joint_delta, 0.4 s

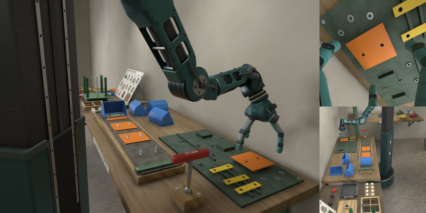R joints -42 29 71 -37 -85 -114, 482 277 944, -1 -1 -100, -90 43 1, 136, tips 0 -76 152, 65 38 152, -66 38 153. Torso joints 812. Base. Camera 206 -428 1242, -10 96 -26, 99 11 4

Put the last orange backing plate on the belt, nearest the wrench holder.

R504505467496525521499t500500500i500501500m500500500 B500500500
